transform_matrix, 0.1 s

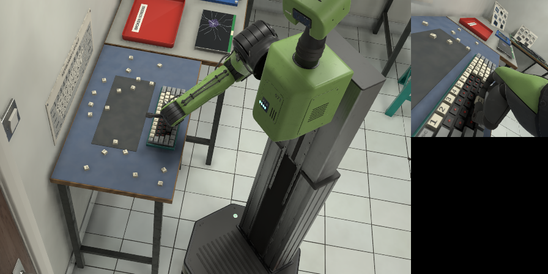R 182 -403 30, 2 -2 -100, -64 -77 1, 5, tips 18 32 107, 19 59 108, 6 45 63, -10 43 56. Base. Camera 824 611 1517, -39 -48 -79, -85 52 10
matrix: 0.766 -0.642 0.015 0.182 -0.642 -0.766 -0.025 -0.403 0.028 0.009 -1.000 0.030; gripper: 0.005; thumb: 0.018 0.032 0.107; index: 0.019 0.059 0.108; middle: 0.006 0.045 0.063; ring: -0.010 0.043 0.056
base: 0.000 0.000 0.000

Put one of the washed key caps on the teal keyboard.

matrix: 0.766 -0.643 0.019 0.181 -0.642 -0.766 -0.024 -0.403 0.030 0.007 -1.000 0.027; gripper: 0.000; thumb: 0.018 0.035 0.105; index: 0.020 0.053 0.105; ring: -0.010 0.042 0.057
